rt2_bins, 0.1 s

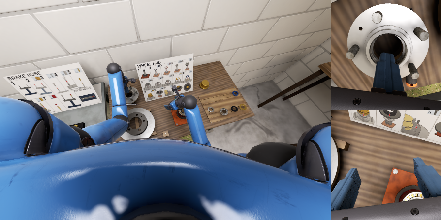R 440 -8 148, 41 38 -83, 72 -69 4, 86. L 533 335 104, 0 -1 -100, -99 17 0, 0. Base. Camera 88 4 817, 40 3 -92, 8 -100 0

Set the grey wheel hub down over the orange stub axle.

0 132 144 123 125 131 138 121 138 137 130 120 130 126 176 128 128 128
